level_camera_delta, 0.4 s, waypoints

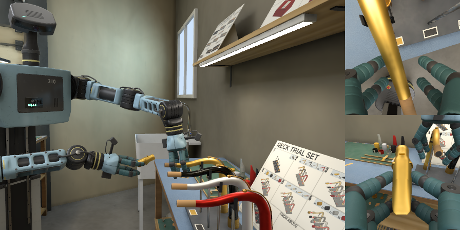R -121 260 934, 90 25 36, 38 -2 -92, 18, tips 19 -18 130, 19 17 130, -19 5 125, -19 -5 125. L 34 263 899, 18 98 -5, -16 -3 -99, 43, tips 19 30 131, 19 -30 131, -19 -30 131, -19 30 131. Base. Camera 427, 0 7 100, 100 -1 0

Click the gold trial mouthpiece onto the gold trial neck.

R499500499500500500485t499533481i498454462m500468473r500532473 L517471508479477507487t500493499i500507499m500507499r500493499 B500500500
